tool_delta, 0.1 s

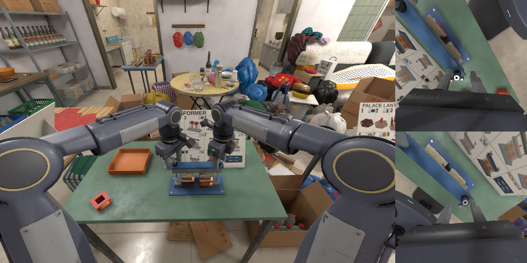R 86 453 409, 0 100 0, 63 0 78, 44. L -93 454 406, 0 100 -1, -64 0 -77, 44. Base. Camera 627, 0 60 80, 100 0 0

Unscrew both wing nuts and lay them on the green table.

R507509499499501500460 L493491500501499501460 B500500500
